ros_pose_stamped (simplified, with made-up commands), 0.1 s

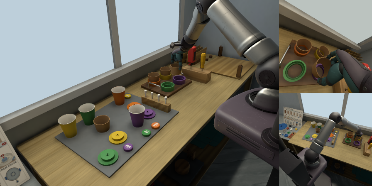R 708 -158 147, -1 0 -100, 99 -15 -1, 47, tips 15 5 124, 15 88 126, 6 45 63, -10 42 56, -22 42 51. Base. Camera -215 655 645, 76 -43 -49, -52 -85 -5
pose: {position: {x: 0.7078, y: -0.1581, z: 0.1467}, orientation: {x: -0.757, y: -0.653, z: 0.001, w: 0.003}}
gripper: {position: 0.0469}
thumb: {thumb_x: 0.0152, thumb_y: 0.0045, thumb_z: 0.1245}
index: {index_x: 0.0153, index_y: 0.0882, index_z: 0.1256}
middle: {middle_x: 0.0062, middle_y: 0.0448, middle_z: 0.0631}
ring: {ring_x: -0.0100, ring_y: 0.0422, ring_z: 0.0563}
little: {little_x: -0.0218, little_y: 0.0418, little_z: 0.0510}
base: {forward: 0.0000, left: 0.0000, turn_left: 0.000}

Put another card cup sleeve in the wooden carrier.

pose: {position: {x: 0.7175, y: -0.1950, z: 0.1155}, orientation: {x: -0.775, y: -0.631, z: -0.001, w: -0.001}}
gripper: {position: 0.0318}
thumb: {thumb_x: 0.0151, thumb_y: 0.0143, thumb_z: 0.1247}
index: {index_x: 0.0158, index_y: 0.0784, index_z: 0.1257}
middle: {middle_x: 0.0062, middle_y: 0.0448, middle_z: 0.0630}
ring: {ring_x: -0.0101, ring_y: 0.0424, ring_z: 0.0562}
little: {little_x: -0.0215, little_y: 0.0419, little_z: 0.0508}
base: {forward: -0.0001, left: -0.0001, turn_left: 0.000}
